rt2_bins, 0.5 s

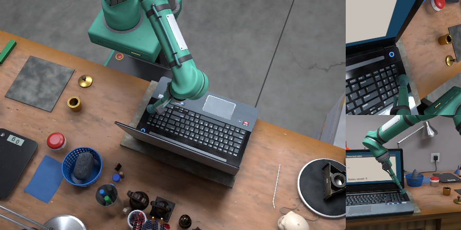R 451 309 63, 0 -47 -88, -13 -88 46, 40. Camera 987 645 1290, -40 -19 -90, -38 92 -2

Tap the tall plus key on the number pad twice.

0 128 124 116 127 128 129 0
